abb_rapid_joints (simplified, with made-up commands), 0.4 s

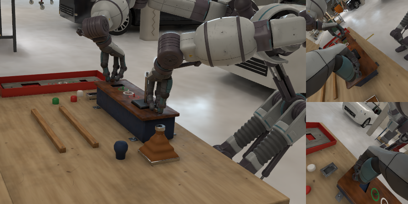R joints 137 16 -113 79 -56 108 28, 715 -42 123, 1 -1 -100, -86 -51 -1, 15, tips 22 39 153, 30 74 155, 5 75 154. L joints -19 111 42 105 136 -59 -73, 637 360 122, 2 1 -100, -5 100 1, 15, tips 23 -40 153, 30 -76 154, 6 -75 154. Torso joints 348. Base. Camera 1106 1714 606, -30 -90 -31, -95 30 6
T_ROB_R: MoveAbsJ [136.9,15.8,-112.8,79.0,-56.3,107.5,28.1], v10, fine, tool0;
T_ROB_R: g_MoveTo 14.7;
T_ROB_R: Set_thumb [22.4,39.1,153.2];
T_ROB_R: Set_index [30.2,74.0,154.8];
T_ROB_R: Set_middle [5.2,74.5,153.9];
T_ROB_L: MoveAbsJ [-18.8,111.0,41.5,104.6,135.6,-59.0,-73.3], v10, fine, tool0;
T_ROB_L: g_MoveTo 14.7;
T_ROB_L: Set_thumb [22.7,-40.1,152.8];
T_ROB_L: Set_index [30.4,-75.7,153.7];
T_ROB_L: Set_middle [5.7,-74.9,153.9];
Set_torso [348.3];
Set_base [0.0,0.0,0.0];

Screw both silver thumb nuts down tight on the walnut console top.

T_ROB_R: MoveAbsJ [136.7,22.9,-113.3,78.7,-39.9,91.2,63.5], v80, fine, tool0;
T_ROB_R: g_MoveTo 0.0;
T_ROB_R: Set_thumb [22.8,62.1,145.3];
T_ROB_R: Set_index [29.1,57.2,148.7];
T_ROB_R: Set_middle [5.9,67.1,151.0];
T_ROB_L: MoveAbsJ [-27.9,122.8,48.1,93.9,140.0,-85.2,-113.1], v150, fine, tool0;
T_ROB_L: g_MoveTo 0.0;
T_ROB_L: Set_thumb [21.5,-62.9,145.0];
T_ROB_L: Set_index [29.4,-63.2,149.0];
T_ROB_L: Set_middle [6.4,-67.8,150.3];
Set_torso [346.9];
Set_base [-0.1,0.0,0.0];
